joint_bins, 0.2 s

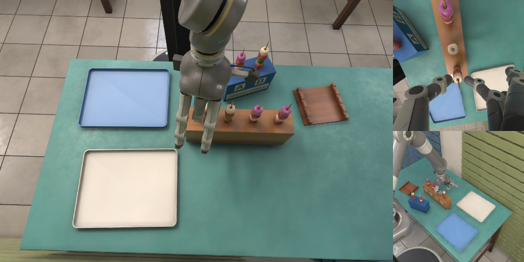R joints -24 35 -5 117 -2 29 11, 520 158 988, 5 0 -100, 100 -6 5, 26, tips 0 -26 175, 30 109 169, 0 23 178, -30 112 167. Torso joints 916. Base. Camera 797 184 1512, -36 -5 -93, -17 98 1

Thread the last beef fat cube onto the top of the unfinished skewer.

126 117 126 129 124 139 126 93 128 117 128 128 134 123 128 139 128 128 133 124 128 128 128 128
